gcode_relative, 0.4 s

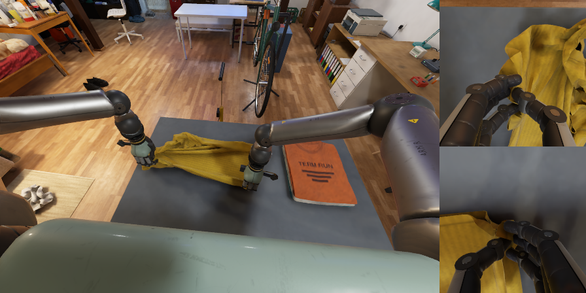R 392 -107 54, -16 3 -99, -97 17 16, 0, tips 0 -11 144, 23 -3 143, 0 7 147, -23 -5 144. L 440 354 130, -7 2 -100, 99 -7 -8, 0, tips 0 7 145, 23 3 143, 0 -10 148, -23 6 144. Base. Head 5 55. Camera 127 8 737, 57 5 -82, 9 -100 0

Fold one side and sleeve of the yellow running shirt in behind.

T1 G91 G1 X12.7 Y-1.9 Z3.8 A1.0 B3.6 C0.0 S0.0
T2 G91 G1 X39.9 Y-7.2 Z8.8 A0.1 B2.4 C-1.7 S0.0
